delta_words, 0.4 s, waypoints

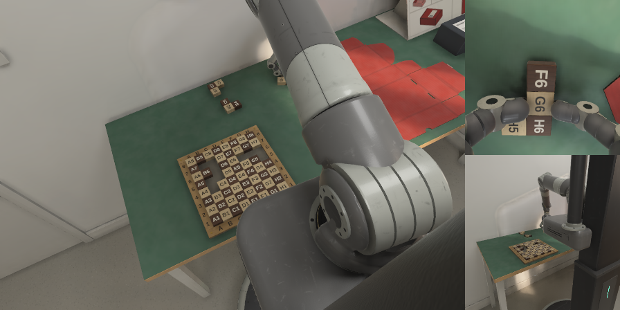R 128 759 849, 3 100 0, 99 -3 -10, 21, tips 0 -26 158, 30 126 156, 0 19 160, -30 126 156. Base. Camera 775, -10 83 55, 99 12 0

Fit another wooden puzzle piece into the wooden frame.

R up 11 close 15t500506497i500501499m500490495r500500500 B500500500
